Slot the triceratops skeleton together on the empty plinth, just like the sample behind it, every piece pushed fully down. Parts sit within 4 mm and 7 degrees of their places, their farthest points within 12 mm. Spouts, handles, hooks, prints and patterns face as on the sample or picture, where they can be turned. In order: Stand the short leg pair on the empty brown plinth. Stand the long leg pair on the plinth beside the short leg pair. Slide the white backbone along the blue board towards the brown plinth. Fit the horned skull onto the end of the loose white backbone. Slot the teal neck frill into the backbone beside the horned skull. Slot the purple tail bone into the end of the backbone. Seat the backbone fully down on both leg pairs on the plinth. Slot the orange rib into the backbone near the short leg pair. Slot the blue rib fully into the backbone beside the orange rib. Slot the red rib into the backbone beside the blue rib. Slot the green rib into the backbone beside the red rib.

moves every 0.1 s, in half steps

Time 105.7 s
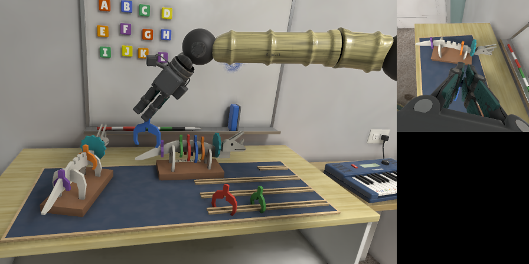C519 R461553443440579512520501598007e617504418

R394492497501490503500
R394496497502490501500
R394502497502490501500
R396508498502490501500
R399520497502490501500
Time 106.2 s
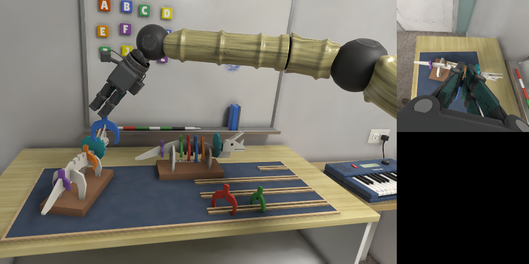C519 R435553442439579506511501599007e587511414

R405536498502492501500
R426556498502496501500
R452570501501498503500
R480564503
R498552504
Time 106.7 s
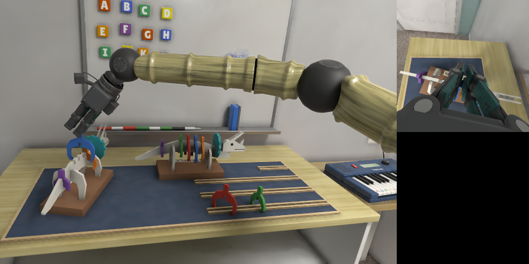C519 R417569442438578503506501600007e568523410

R504526502
hold
hold
R500498500
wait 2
R502500501
hold
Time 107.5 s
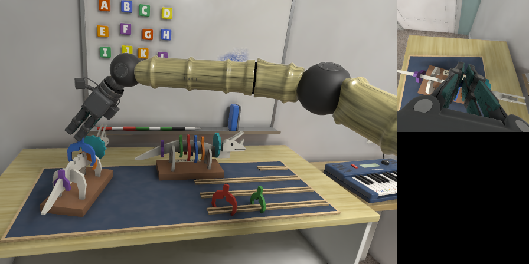C519 R417572442438578504506501600007e569525411

hold
hold
R500504500
R500508500501500498500
R500514500
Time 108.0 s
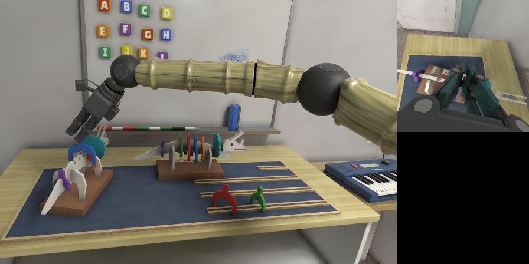C519 R418573443438579504506500600007e569525411

R501514498
R501518498
R500518500
R500522500
R500530500
